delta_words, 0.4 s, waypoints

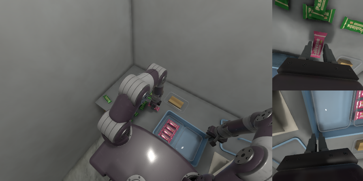R 486 806 159, 0 100 0, -78 0 63, 12. L 150 874 426, 1 100 1, 53 -1 85, 39. Base. Camera 938, 0 83 56, 100 0 0

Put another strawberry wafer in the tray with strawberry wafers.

R right 0 tipaway 0 L right 11 up 67 near 30 tipnear 2 ccw 22 tipleft 2 close 2 B500500500
